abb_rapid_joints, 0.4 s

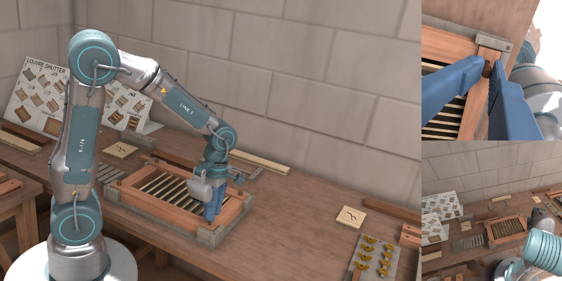R joints 61 1 127 -4 53 -128, 195 -325 90, -7 -1 -100, -94 34 6, 12. Torso joints 27. Base. Camera -753 -432 761, 90 12 -42, 18 -98 10
MoveAbsJ [60.7,1.4,126.7,-4.4,53.3,-128.2], vmax, fine, tool0;
g_MoveTo 12.4;
Set_torso [27.3];
Set_base [0.0,0.0,0.0];

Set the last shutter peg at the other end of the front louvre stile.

MoveAbsJ [60.8,1.7,126.9,-4.5,52.8,-128.2], vmax, fine, tool0;
g_MoveTo 7.4;
Set_base [0.1,0.1,0.0];
